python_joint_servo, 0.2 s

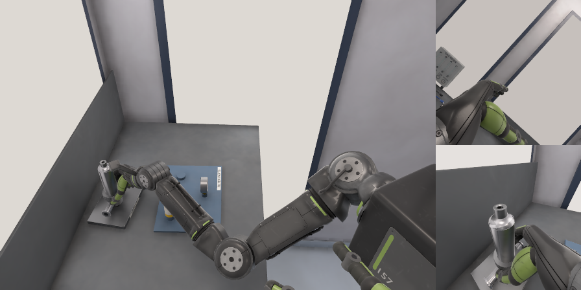R joints 55 4 66 82 -40 -55 42, 517 -655 72, 61 -13 -78, -20 -98 1, 59, tips 15 8 124, 24 83 125, 5 82 126, -10 43 56, -22 41 51. L joints 75 20 -29 141 38 -82 125, 353 -22 503, 17 -98 -2, -96 -16 -23, 96, tips 15 12 123, 21 -106 124, 4 -106 125, -13 -107 122, -28 -104 102. Torso joints 462. Base. Camera 527 105 851, -33 -68 -65, -90 44 0
right.servo_j([0.953, 0.067, 1.146, 1.432, -0.702, -0.966, 0.725])
right.gripper.move(0.059)
right.move_thumb(0.015, 0.008, 0.124)
right.move_index(0.024, 0.083, 0.125)
right.move_middle(0.005, 0.082, 0.126)
right.move_ring(-0.010, 0.043, 0.056)
right.move_little(-0.022, 0.041, 0.051)
left.servo_j([1.305, 0.357, -0.509, 2.459, 0.669, -1.424, 2.177])
left.gripper.move(0.096)
left.move_thumb(0.015, 0.012, 0.123)
left.move_index(0.021, -0.106, 0.124)
left.move_middle(0.004, -0.106, 0.125)
left.move_ring(-0.013, -0.107, 0.122)
left.move_little(-0.028, -0.104, 0.102)
torso.move(0.462)
base.move(0.000, 0.000, 0.000)

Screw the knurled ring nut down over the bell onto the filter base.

right.servo_j([0.901, 0.183, 1.153, 1.417, -0.323, -1.113, 0.349])
right.move_middle(0.005, 0.083, 0.126)
right.move_ring(-0.010, 0.040, 0.059)
right.move_little(-0.021, 0.039, 0.054)
